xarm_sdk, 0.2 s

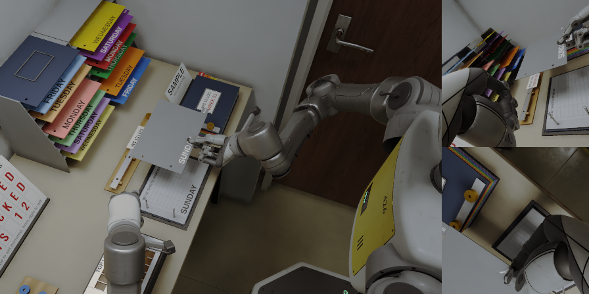R 569 -185 130, 99 0 -14, -14 -4 -99, 0, tips 18 47 133, 18 57 135, 7 49 68, -11 47 60. L 618 89 161, 13 -23 -96, -49 83 -27, 0, tips 25 -66 95, 24 -59 109, 6 -43 69, -11 -41 63. Base. Camera 346 483 1128, 12 -56 -82, -95 -31 8
right.set_servo_cartesian([569.1, -185.0, 129.9, -98.2, -2.0, -89.6])
right.set_gripper_position(0)
right.move_thumb(18.0, 46.7, 133.4)
right.move_index(18.1, 57.0, 135.4)
right.move_middle(7.1, 48.5, 67.6)
right.move_ring(-10.9, 46.9, 60.1)
left.set_servo_cartesian([618.0, 89.3, 160.5, -164.5, -0.2, -149.7])
left.set_gripper_position(0)
left.move_thumb(24.8, -66.1, 94.7)
left.move_index(24.0, -59.3, 109.2)
left.move_middle(5.9, -43.1, 69.2)
left.move_ring(-10.9, -41.1, 63.0)
base.move(0.0, 0.0, 0.0)

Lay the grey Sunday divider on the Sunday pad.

right.set_servo_cartesian([543.6, -137.7, 125.5, -98.2, -2.6, -89.6])
right.set_gripper_position(1)
right.move_thumb(22.9, 86.6, 109.4)
right.move_index(27.1, 14.0, 106.4)
right.move_middle(7.1, 48.5, 67.9)
right.move_ring(-10.9, 46.3, 60.5)
left.set_servo_cartesian([618.0, 89.5, 160.6, -164.5, -0.2, -149.7])
left.move_thumb(23.7, -64.1, 103.7)
left.move_index(23.1, -51.2, 74.8)
left.move_middle(5.9, -43.1, 69.3)
base.move(-0.1, -0.1, 0.0)
